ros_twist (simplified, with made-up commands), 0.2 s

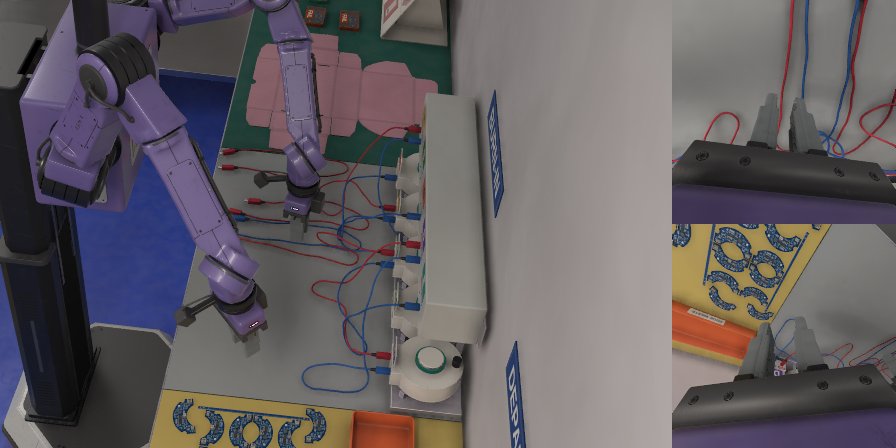R 391 -416 1032, 13 11 -99, -64 77 0, 26. L 448 26 870, 0 0 -100, 22 98 0, 18. Base. Camera 500 -1442 2329, 1 72 -70, 99 7 9

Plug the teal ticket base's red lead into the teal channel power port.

right_twist: {linear: {x: 0.000, y: 0.000, z: 0.000}, angular: {x: 0.00, y: 0.00, z: 0.00}}
right_gripper: {position: 0.026}
left_twist: {linear: {x: -0.060, y: 0.008, z: -0.111}, angular: {x: 0.01, y: 0.02, z: 0.08}}
left_gripper: {position: 0.018}
cmd_vel: {linear: {x: 0.000, y: 0.000}, angular: {z: 0.00}}
